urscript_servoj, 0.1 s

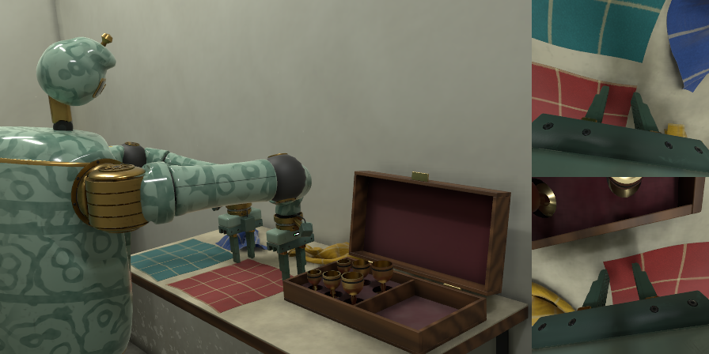R joints 99 15 -109 72 118 -84 -10, 574 -87 21, 1 -1 -100, -100 -2 -1, 38. L joints 93 22 -99 73 113 -91 -11, 580 126 20, 1 0 -100, 100 0 1, 37. Torso joints 263. Base. Camera -354 -1244 586, 59 78 -21, 79 -61 -8
servoj([1.7248, 0.2606, -1.8999, 1.2490, 2.0577, -1.4737, -0.1762]) # right
rq_move(167) # right
servoj([1.6274, 0.3805, -1.7296, 1.2818, 1.9757, -1.5899, -0.1844]) # left
rq_move(169) # left
set_torso([0.263])
set_base([0.000, 0.000, 0.0000])

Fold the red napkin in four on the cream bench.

servoj([1.7204, 0.2602, -1.9006, 1.2487, 2.0509, -1.4686, -0.1762]) # right
servoj([1.6239, 0.3819, -1.7300, 1.2835, 1.9696, -1.5854, -0.1848]) # left
set_base([0.000, 0.000, -0.0002])
